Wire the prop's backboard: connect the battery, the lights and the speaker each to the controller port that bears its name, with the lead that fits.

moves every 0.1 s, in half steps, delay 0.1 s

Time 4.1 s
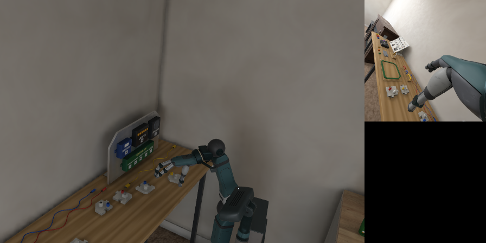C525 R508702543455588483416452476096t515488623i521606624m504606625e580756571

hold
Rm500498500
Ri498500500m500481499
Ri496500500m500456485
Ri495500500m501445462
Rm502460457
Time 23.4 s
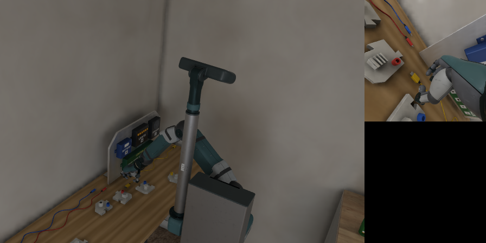C525 R456789655511598519411501545020t517523606i517571608m506543574e522671595

hold
hold
R500500500500500500500
R500502500
R500516500
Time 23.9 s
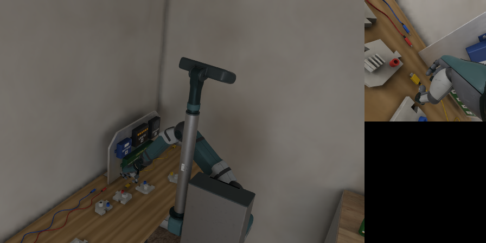C525 R455789656510598519411500546020t517523606i517571608m506543574e521672595

R498532499
R498538499
R496534499
R498526499
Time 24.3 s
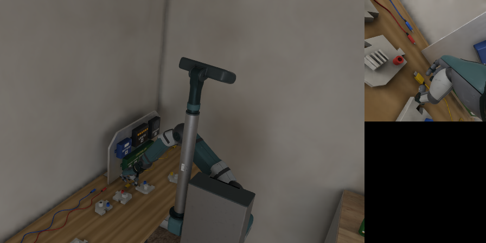C525 R455795656510598518411500546020t517523606i517571608m506543574e520676597

R498520499
R500512500
hold
hold
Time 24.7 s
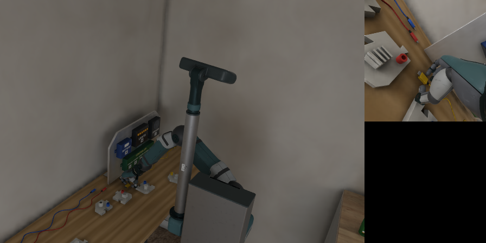C525 R454798656510598518411500546020t516522606i517571608m506543574e519679598

hold
R499504497t500500501
R499498497t501505501i501495500
R499496497
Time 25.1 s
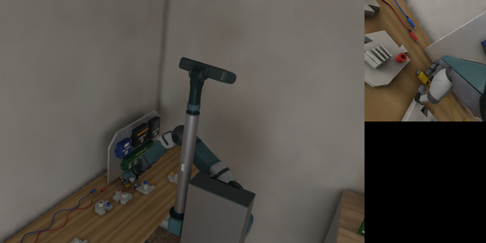C525 R455798656510598518411501546020t517522606i517571608m506543574e519679598

Ri501495500
Ri500495500
Rt500502499i500495500
Rt500502499i500495500
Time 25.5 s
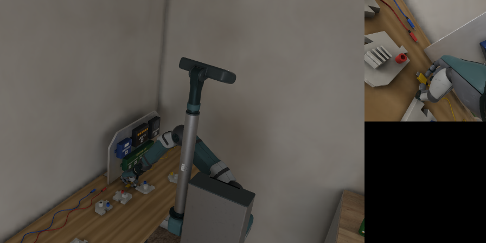C525 R454797656510598518411500546012t518527607i518564608m506543574e519678597

Rt500503500i501495500
Rt500503500i501495500
Rt500504500i501495500
Rt500504500i500495500
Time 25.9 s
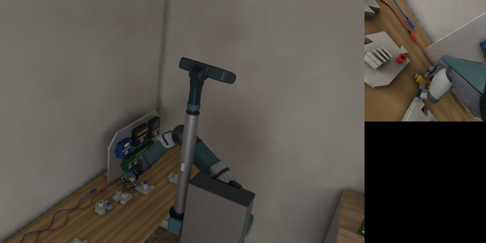C525 R454797656509598518411500546006t517530607i519559608m506543574e519678597

Rt501504498i501495497m500500499
Rt502514492i503486490m500500497
Rt503523485i505479483
Rt503524485i505480486m500500497
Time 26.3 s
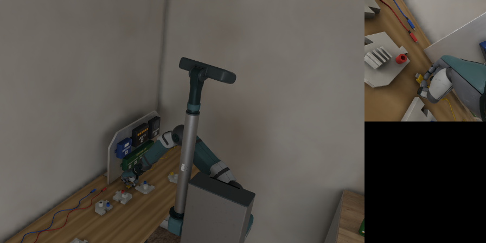C525 R454797656510598518411500546000t519538603i520550603m506543572e519678597

Rt502519489i503484490m500500497
Rt499499503i499500504m500500503
Rt499500502
Rt499503502
Rt499499501i499505501
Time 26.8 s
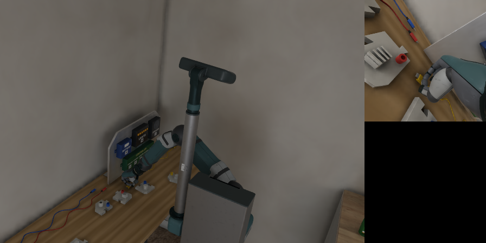C525 R454797656509598518411500546000t518539606i519550607m507543573e519678597

R499490496t500487500i498517500
R498478493500498500500t500485500i498517500
R499468491
R499468489
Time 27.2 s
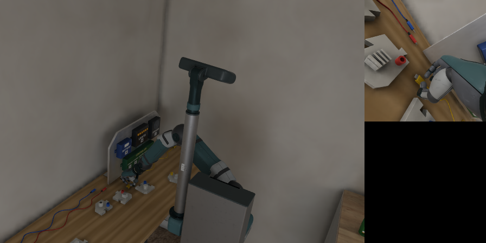C525 R454795655509598519411500545010t517529607i518565608m506543574e519676597

R500478494
hold
R500498500
hold
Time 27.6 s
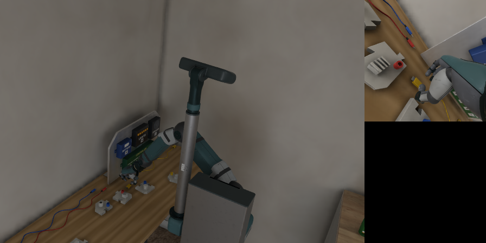C525 R454790654509598519411500545017t517525607i517569608m506543574e520673595

hold
R498522499
R498544499500498500500
R499546497
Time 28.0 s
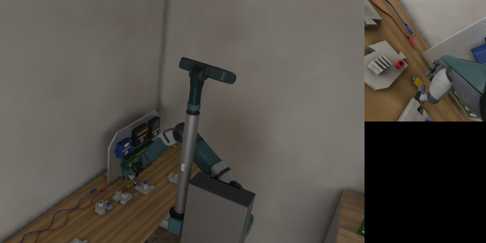C525 R454794654509598518411500545017t517525607i517569608m506543574e520674595

R499532497
R501516498
R500504500
hold
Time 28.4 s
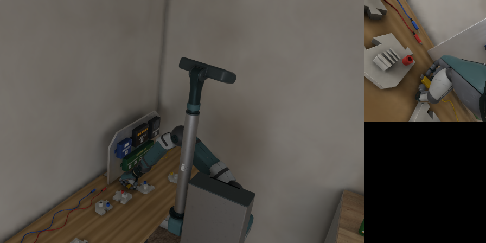C525 R454799653509598519410500544017t517525607i517569608m506543574e518679597

hold
R500502500
R500504500500500500500
hold
hold
